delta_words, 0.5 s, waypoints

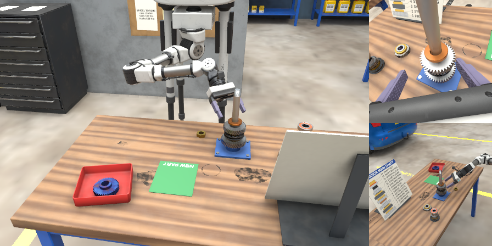R 174 583 1031, 35 57 -74, -90 -1 -43, 98. Base. Camera 726, -1 52 85, 100 2 0

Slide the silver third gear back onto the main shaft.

R right 103 down 36 away 41 ccw 3 B500500500
